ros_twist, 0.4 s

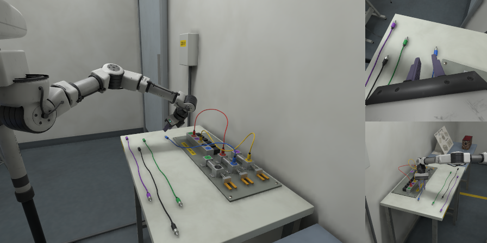R 758 283 937, -28 62 -73, 88 48 7, 28. Base. Camera 430 -699 1335, 37 87 -33, 92 -39 1

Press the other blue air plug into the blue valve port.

twist: {linear: {x: -0.002, y: 0.010, z: -0.054}, angular: {x: -0.01, y: 0.14, z: -0.09}}
gripper: {position: 0.028}
cmd_vel: {linear: {x: 0.000, y: 0.000}, angular: {z: 0.000}}
